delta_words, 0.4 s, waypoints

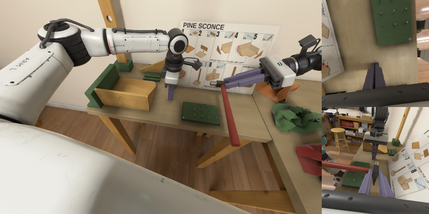R 276 291 352, -85 50 15, 17 0 99, 21. L 49 402 376, 0 100 0, -19 0 -98, 2. Base. Head 20 52. Camera 415, 0 79 62, 100 0 0

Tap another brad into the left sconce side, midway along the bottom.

R up 1 tipaway 0 close 20 L left 1 tipaway 0 open 15 B500500500 E499500
